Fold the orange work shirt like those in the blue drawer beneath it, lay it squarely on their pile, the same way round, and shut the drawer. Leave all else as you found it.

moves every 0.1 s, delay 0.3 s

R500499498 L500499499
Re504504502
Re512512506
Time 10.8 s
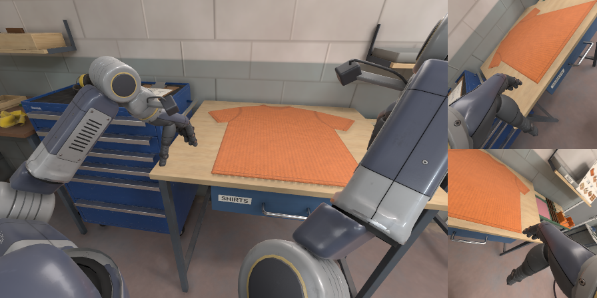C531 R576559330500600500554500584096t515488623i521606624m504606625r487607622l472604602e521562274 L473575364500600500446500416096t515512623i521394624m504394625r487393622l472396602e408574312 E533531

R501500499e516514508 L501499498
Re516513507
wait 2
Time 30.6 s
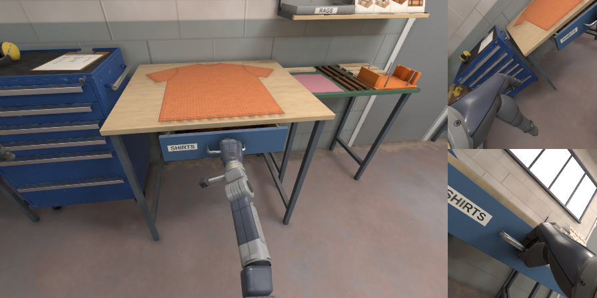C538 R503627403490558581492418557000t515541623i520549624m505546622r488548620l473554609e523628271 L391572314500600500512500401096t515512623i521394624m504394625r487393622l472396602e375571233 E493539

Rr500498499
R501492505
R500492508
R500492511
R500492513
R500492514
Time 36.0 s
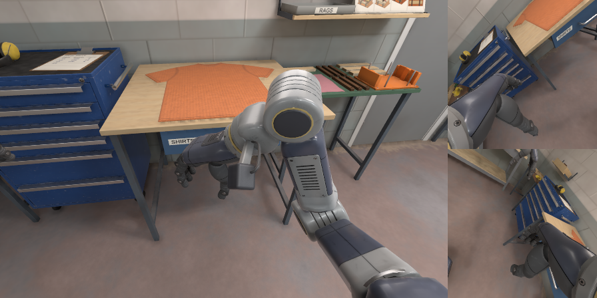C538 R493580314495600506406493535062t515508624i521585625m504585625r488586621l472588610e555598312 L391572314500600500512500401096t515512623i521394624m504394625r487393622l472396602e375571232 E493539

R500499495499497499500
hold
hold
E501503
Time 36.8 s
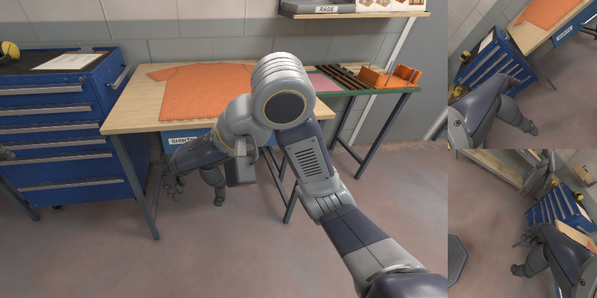C539 R491578307500600500402500522062t515508624i521585625m504585625r488586621l472588610e556590315 L391571314500600500512500401096t515512623i521394624m504394625r487393622l472396602e375571233 E493539

E517546
hold
hold
hold
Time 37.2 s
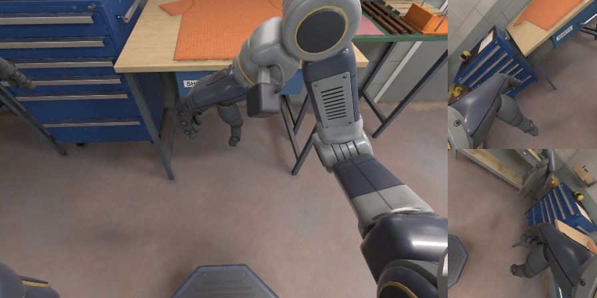C554 R499572310500600500405500532062t515508624i521585625m504585625r488586621l472588610e565584312 L400566328500600500502500400096t515512623i521394624m504394625r487393622l472396602e376565248 E499554

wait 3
R501499499
R501497499 L501497499
R501493499e501494500 L501493499e500493501
R501489499e501489499 L501488499e500488500
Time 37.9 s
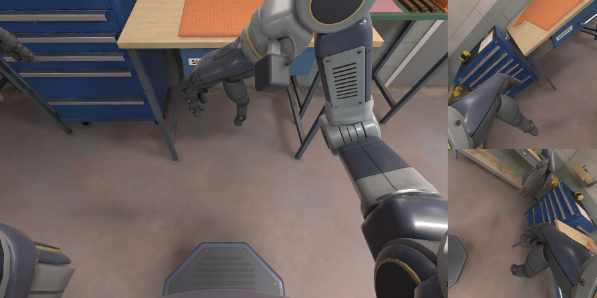C557 R500571311500600500406500533062t515508624i521585625m504585625r488586621l472588610e566583312 L402565330500600500500500400096t515512623i521394624m504394625r487393622l472396602e376564251 E500557

R501485499e501486499 L501484499e500485500
R501481498e500482500 L501480499e500482501
R501477499e499478501 L501476499e500479502
R501475499e499476501 L501475499e500477502
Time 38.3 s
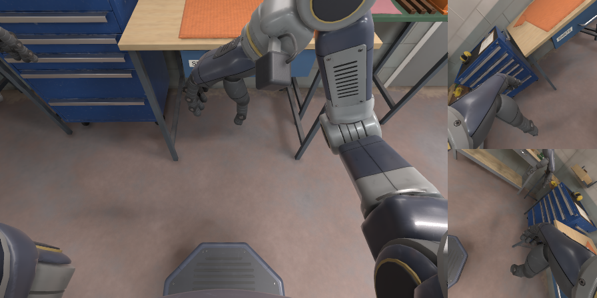C557 R500571311500600500406500533062t515508624i521585625m504585625r488586621l472588610e567583312 L402564330500600500500500400096t515512623i521394624m504394625r487393622l472396602e376564251 E500557

R501475499e499476501 L501475499e500477502
R501477499e500479500 L501477499e500478501
R501479499e500480499 L501479499e500479500
R501478499e500479500 L501478499e500479501
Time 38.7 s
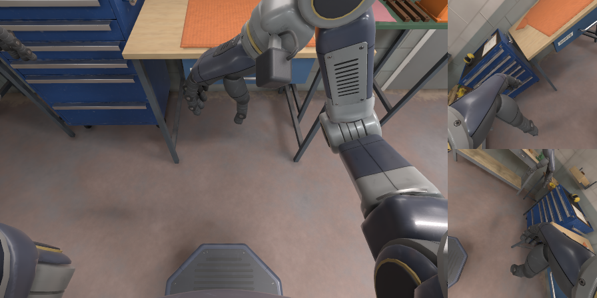C557 R500569311500600500406500534062t515508624i521585625m504585625r488586621l472588610e566582312 L402563330500600500500500400096t515512623i521394624m504394625r487393622l472396602e376563252 E500557

R501479498e501480500 L501479498e500480501
R501480498e501480500 L501479498e500480501
R501481499e500482500 L501479499e500480501
R501481499e500482500 L501480499e500481501
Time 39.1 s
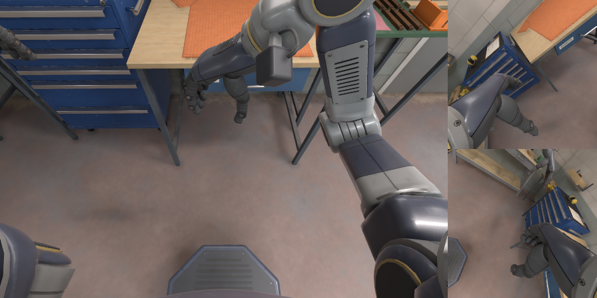C557 R500569311500600500406500533062t515508624i521585625m504585625r488586621l472588610e566582312 L402563330500600500500500400096t515512623i521394624m504394625r487393622l472396602e376563252 E500557

R501481499e500482500 L501481499e500482501
R501481499e500482500 L501481499e500482501
R501481499e500482500 L501481499e500482501
R501481499e500482499 L502481499e500482501
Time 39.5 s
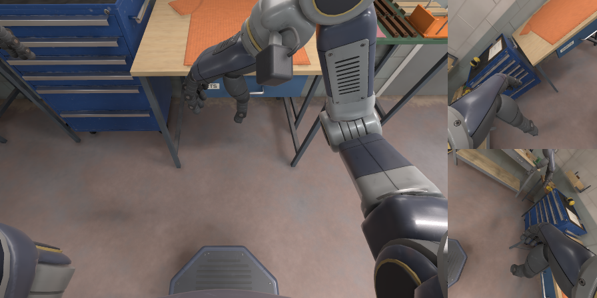C557 R500569311500600500406500533062t515508624i521585625m504585625r488586621l472588610e566581312 L402563330500600500500500400096t515512623i521394624m504394625r487393622l472396602e376562252 E500557

R502480499e501481499 L502479499e500480501
R502479498e501480499 L501478499e500479501
R501479498e500480499 L501479499e500479500
R501478499e500479500 L501478498e500479500
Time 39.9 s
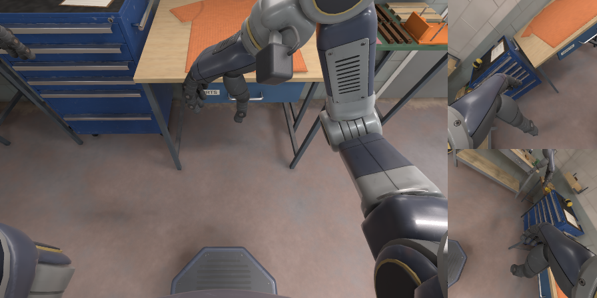C557 R500569311500600500406500534062t515508624i521585625m504585625r488586621l472588610e566581312 L402563330500600500500500400096t515512623i521394624m504394625r487393622l472396602e376563252 E500557

R501479499e501480500 L501479498e500480501
R501480499e501481500 L501479499e500480501
R501480499e500481500 L501479499e500480501
R501479499e500481500 L501479499e500480501
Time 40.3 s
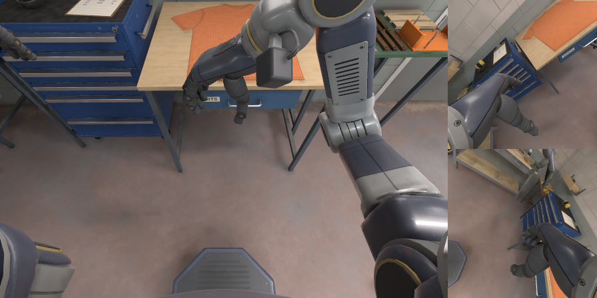C557 R500569311500600500406500533062t515508624i521585625m504585625r488586621l472588610e566582312 L402563330500600500500500400096t515512623i521394624m504394625r487393622l472396602e376563252 E500557

R501479499e500481500 L502479499e500480501
R501481498e501482499 L502480499e500481501
R501484498e502484498 L501483498e500482499
R502487499e502488498 L501487498e500486499
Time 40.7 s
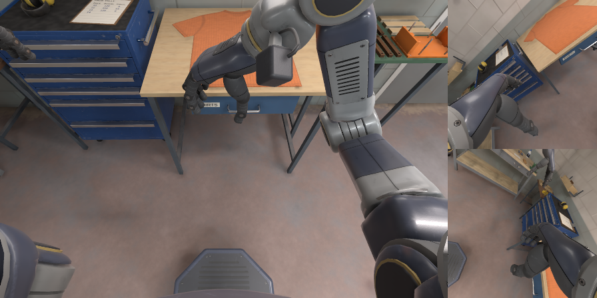C557 R500569311500600500406500533062t515508624i521585625m504585625r488586621l472588610e566582312 L402563330500600500500500400096t515512623i521394624m504394625r487393622l472396602e376563252 E500557

R502492499e501493499 L501492499e501492500
R501496499 L501496499
hold
hold
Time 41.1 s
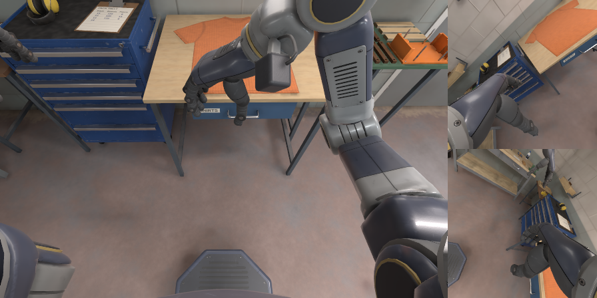C557 R500571311500600500406500533062t515508624i521585625m504585625r488586621l472588610e567583312 L402565330500600500500500400096t515512623i521394624m504394625r487393622l472396602e376564251 E500557

hold
hold
B502501499
B507502497
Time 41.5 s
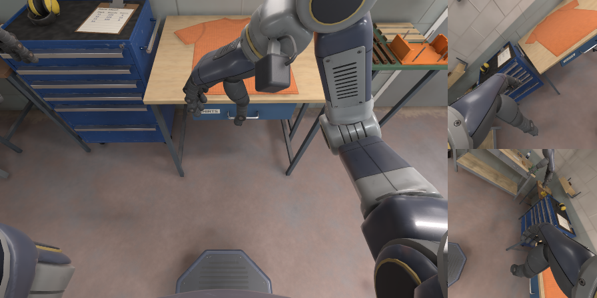C557 R500571311500600500406500533062t515508624i521585625m504585625r488586621l472588610e567583312 L402565330500600500500500400096t515512623i521394624m504394625r487393622l472396602e377564251 E500557

B513504494
L501500502 B518505491
B522507489
B527508487
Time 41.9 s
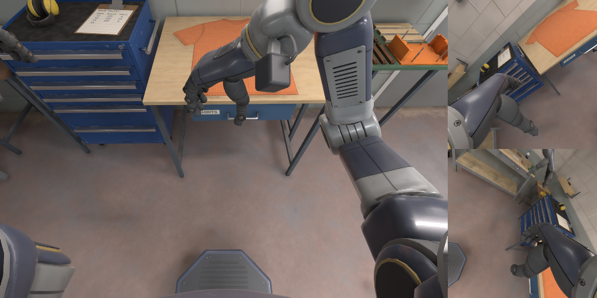C556 R500570312500600501406500533062t515508624i521585625m504585625r488586621l472588610e566583312 L402564331500600500500500400096t515512623i521394624m504394625r487393622l472396602e376564251 E500557

B532509485
B536510483
B540512481
B544513479
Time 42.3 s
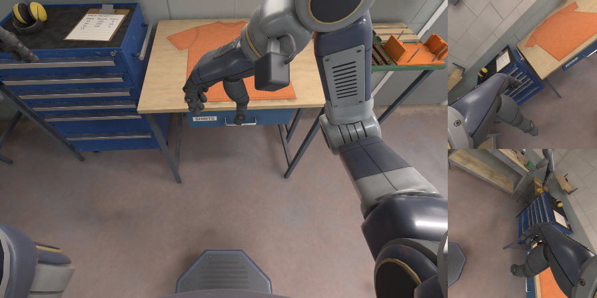C557 R500571312500600500406500534062t515508624i521585625m504585625r488586621l472588610e566583311 L402565331500600500500500400096t515512623i521394624m504394625r487393622l472396602e377564249 E500557

B548514477
B551514476
B553515474
B555515473
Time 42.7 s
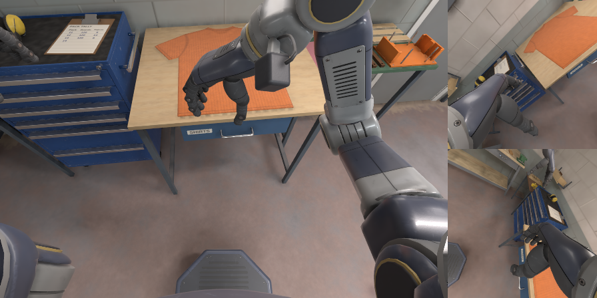C557 R500571312500600500406500533062t515508624i521585625m504585625r488586621l472588610e567583310 L402564331500600500500500400096t515512623i521394624m504394625r487393622l472396602e377564248 E500557

B557516473
B558516473
B558517472
B559517471
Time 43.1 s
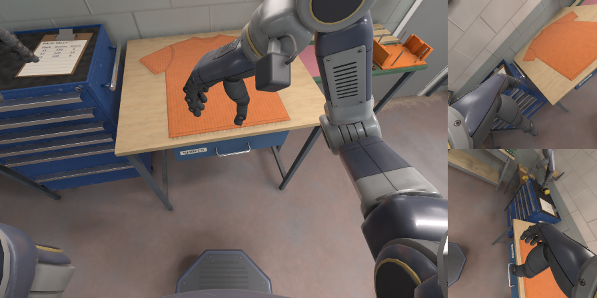C557 R500571311500600500406500533062t515508624i521585625m504585625r488586621l472588610e567583309 L402565331500600500500500400096t515512623i521394624m504394625r487393622l472396602e377564247 E500557

B559516471
B559516472
B557516473
B556516473
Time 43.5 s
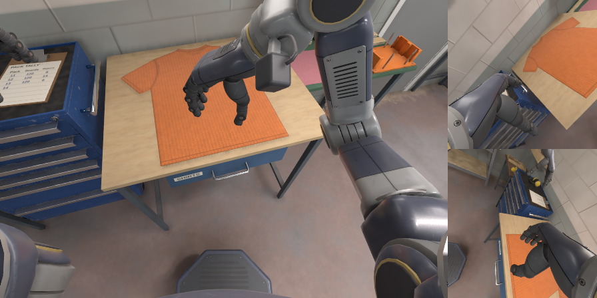C557 R500571311500600500406500533062t515508624i521585625m504585625r488586621l472588610e567583309 L402564330500600500500500400096t515512623i521394624m504394625r487393622l472396602e377564247 E500557

B554515474
B551515475
B548514477
B545513479
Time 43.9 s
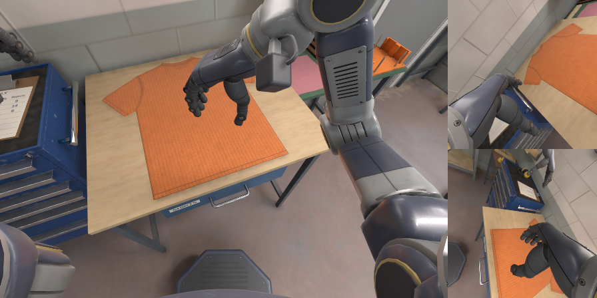C557 R500571311500600500406500534062t515508624i521585625m504585625r488586621l472588610e567583309 L403564330500600500500500400096t515512623i521394624m504394625r487393622l472396602e377564247 E500557

B542512480
B537511482
B533509484
B529508486
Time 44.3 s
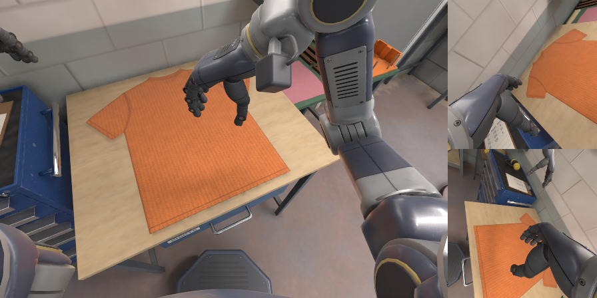C557 R500571311500600500406500533062t515508624i521585625m504585625r488586621l472588610e567583310 L403565330500600500500500400096t515512623i521394624m504394625r487393622l472396602e377564247 E500557

B524507488
B519506491
B514504493
B509503496
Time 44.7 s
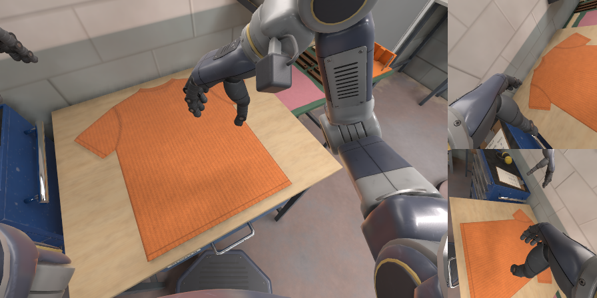C557 R500571311500600500406500533062t515508624i521585625m504585625r488586621l472588610e567583310 L403564330500600500500500400096t515512623i521394624m504394625r487393622l472396602e377564248 E500557

hold
hold
hold
hold
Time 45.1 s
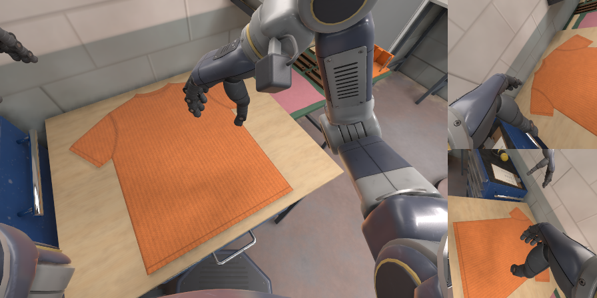C557 R500571311500600500406500533062t515508624i521585625m504585625r488586621l472588610e567583311 L402564330500600500500500400096t515512623i521394624m504394625r487393622l472396602e377564250 E500557

hold
hold
hold
hold
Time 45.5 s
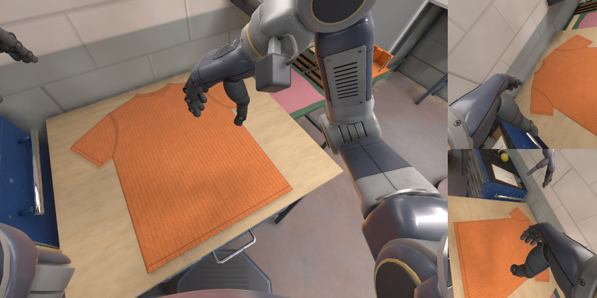C557 R500570311500600500406500533062t515508624i521585625m504585625r488586621l472588610e566583312 L402564330500600500500500400096t515512623i521394624m504394625r487393622l472396602e376564251 E500557

hold
R498512495500502500500t500501500i500499500m500499500r500499500l500499500e511504497 L496508503500503501500t500497501i500501500m500501500r500502500l500501501
R495525492500504500500m500499500e521507494 L490518508501506501500t500490503i500505502m500503501r500505500l500503502
R493532490500505500500l500501499e524507492 L488523511501508501500t500498501i500503501m500501500
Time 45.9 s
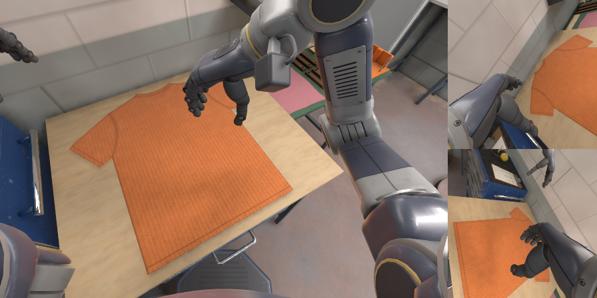C557 R500571311500600500406500533062t515508624i521585625m504585625r488586621l472588610e566583312 L402564330500600500500500400096t515512623i521394624m504394625r487393622l472396602e377564251 E500557

R492534488500505500500t500501500r500499500l500499500e521507491 L486525511501509502500t500488502i500510502m500505500r500505500l500504502
R490536486500505501500t500506500i500497500m500499500l500499500e512514490 L486528511501509502500t500499499i500503500m500502499l500502501
R488537485500506501500t500501500i500499500m500499500r500499500l500498500 L485530511501510502500t500498500i500503500m500504500r500505500l500503501
R486538484500506500500t500506500i500497500m500498500 L485532512501511503500i500501499m500505500r500504500l500501500
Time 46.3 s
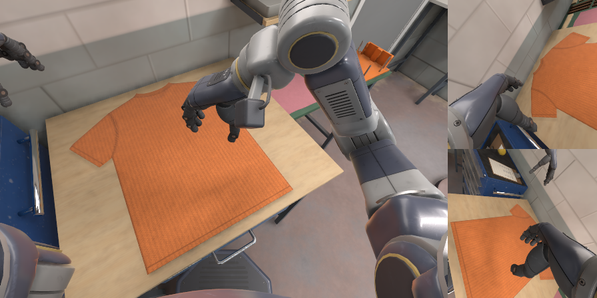C557 R497582308501600500408501539061t515509624i521584625m504584625r488585621l472587609e573585310 L398573334499600500490500400095t515507625i521398625m504396626r488398622l472398604e377569251 E500557

R485538482500507500500t500501500i500499500m500499500r500498500l500499500 L485533512501511503500t500496500i500503500m500505500r500505500l500503502
R484539481500507501500t500499500m500499500r500499500 L486535512501511502500t500495499i500503500m500505500r500504500l500504502
R482539480501507501500t500499500m500499500r500498500l500499500 L486536512501512502500t500493499i500504500m500505500r500505500l501507503e505514502
R481538479501507500500t500499500 L487537511501512503500t500498499m500505500r500505500
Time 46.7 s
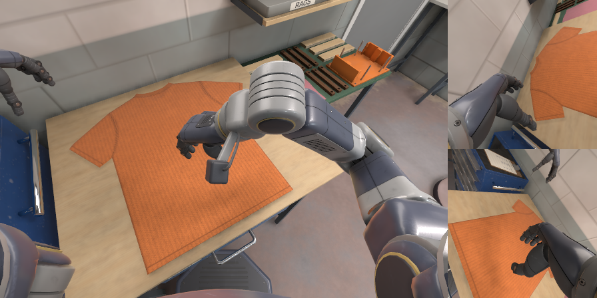C557 R491599302501600500412501547055t515513624i521582625m504583625r488584621l472585609e575593305 L390587340496600502475501403085t515503626i521404626m504402625r488403622l472402605e379578251 E500557

R479536478500507500500t500501500l500499500e483516491 L487538511501512503500t500496500i500503500m500505500r500505500l500506502
R478535477500507500500i500499500m500499500e481515492 L488539511502512503500t500496500i500504500m500505500r500505500
R478535477500508500500r500499500l500499500e477516490 L489539510501512503500t500495500i500508500m500505500r500505500l500505501
R478533477500508501500t500505500i500497500m500498500e475514489 L490538509501511502500t500496500i500504500m500505500r500505500
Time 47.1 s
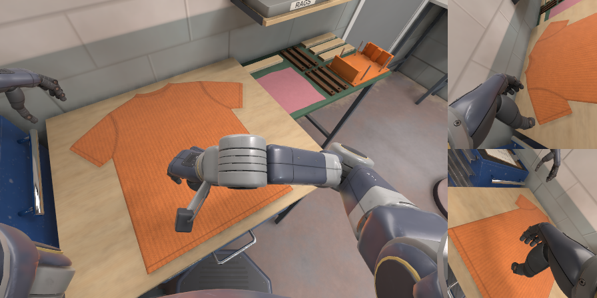C557 R483616293500600500418500557055t515512624i521582625m504582625r488582621l472584609e570603300 L384604346493600504457501410073t515496624i521408626m504408625r488410622l473409608e381585253 E500557

R477530476500508501500t500501500i500499500m500499500 L491538509501510502500t500496500i500504500m500505500r500504500l500503500
R474526474500510500500t500499500 L493538508500509502500t500499500i500499500m500501500
R472523472500511499500t500498500 L493537507500507501500t500491500i500505500m500502500r500502500l500501500
R471521473500510500500 L494536506500506501500t500498500i500502500m500503500l500501500
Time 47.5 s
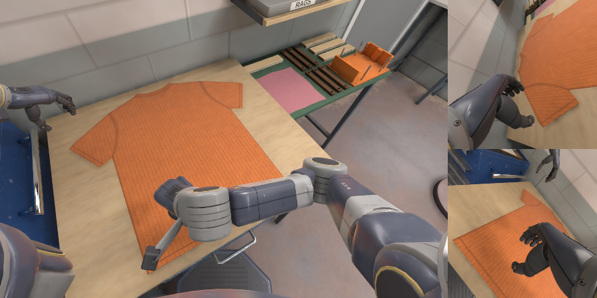C557 R472632283500600500425500566050t515515624i521580625m504581625r488581621l472583609e560610296 L378622351491599507442500418062t515491624i521415626m504414625r488416622l473414609e385590256 E500557

R473520474500510500500 L494534506500505501500t500493500i500504500
R478520477500509500500e468501487 L496531506500505501500t501483497i500509499m500507499
R482521481500508501500 L497530504500505501500t500499500i500501500m500501500r500501500l500501500
R488523486500505501500 L498527503500504501500t499506500i500499500m499500500
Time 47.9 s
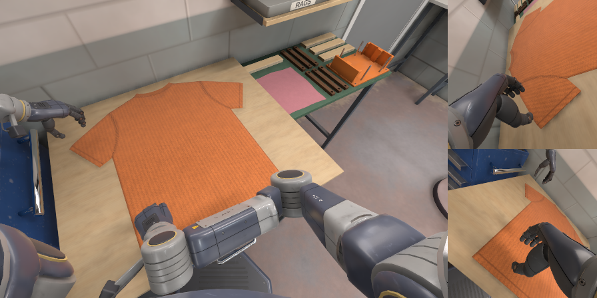C557 R459642272501600499436501577052t515514624i521580625m504581625r488581621l472583609e543614290 L375639355490599507434499425053t515486625i521418626m504417625r488418622l472416609e388594262 E500557

R493523488 L499523503500503500500m500499500
R497514493 L500513501500502500500t500505500
hold
R501499499500500500500
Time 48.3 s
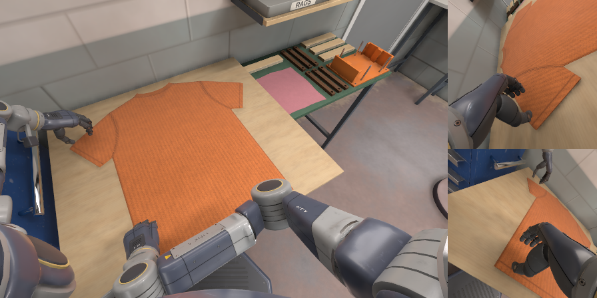C557 R452652264501600499444501583052t515514624i521580625m504581625r488581621l472583609e532615284 L373652357490599507429498430048t515484624i521420626m504420625r488419622l473417609e392595269 E500557

hold
hold
hold
L501498499
